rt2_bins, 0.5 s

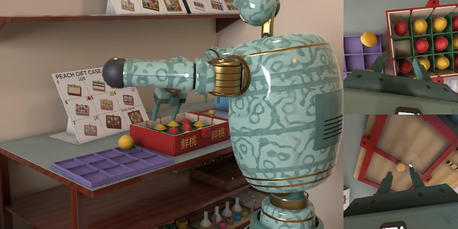R 626 -332 98, 0 0 -100, -71 -70 0, 46. L 451 148 129, 41 -6 -91, -29 -95 -7, 70. Base. Camera -762 1310 523, 69 -69 -22, -70 -71 0

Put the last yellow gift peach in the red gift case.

0 128 128 128 128 128 128 148 147 176 124 107 77 179 93 128 128 128
